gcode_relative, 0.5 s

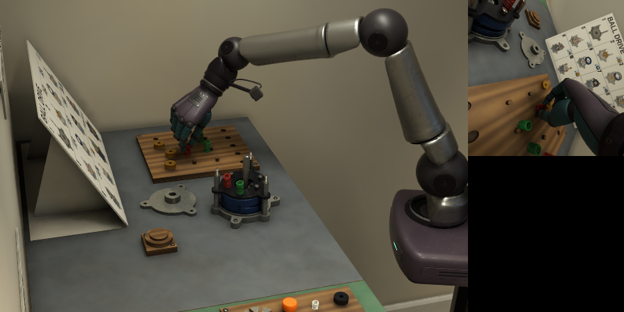R 637 -72 32, 23 -16 -96, 57 82 0, 3, tips 15 35 125, 16 61 126, 7 43 71, -10 40 63, -21 39 57. Base. Camera 454 1466 844, 4 -88 -48, -100 -6 3

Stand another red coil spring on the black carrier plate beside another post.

G91 G1 X-19.4 Y25.1 Z42.1 A0.0 B0.1 C-1.5 S0.0
M100 (index) 0.1 -1.2 -0.4
M100 (middle) 0.1 1.1 -2.5
M100 (ring) 0.1 0.9 -1.2
M100 (little) -0.4 1.2 -2.1
